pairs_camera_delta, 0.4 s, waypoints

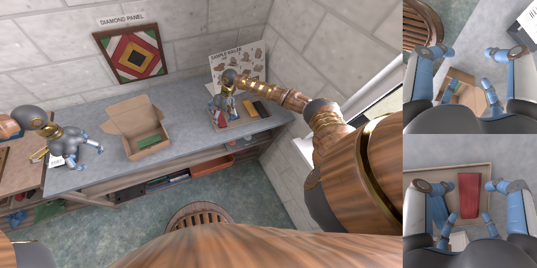R 124 -116 1027, -5 58 81, -85 -46 27, 100, tips 0 -60 179, 60 0 178, 0 60 179, -65 0 180. L -536 92 751, 0 51 86, -98 16 -9, 100, tips 0 59 179, 60 0 178, 0 -60 179, -60 0 179. Base. Camera 1693, 0 -50 -86

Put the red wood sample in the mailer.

R: position x=-4 y=-5 z=+3 rotation rx=+5.3 ry=+2.6 rz=-1.6 grip=+1 thumb thumb_x=+0 thumb_y=+0 thumb_z=+0 index index_x=+0 index_y=+0 index_z=+0 middle middle_x=+0 middle_y=+0 middle_z=+0 ring ring_x=+5 ring_y=+0 ring_z=-1 | L: position x=+0 y=+0 z=+1 rotation rx=-0.1 ry=+0.0 rz=+0.0 grip=+1 thumb thumb_x=+0 thumb_y=-1 thumb_z=+0 index index_x=+0 index_y=+0 index_z=+0 middle middle_x=-1 middle_y=+0 middle_z=+0 ring ring_x=+0 ring_y=+1 ring_z=+0 | base forward=+0 left=+0 turn_left=+0.0
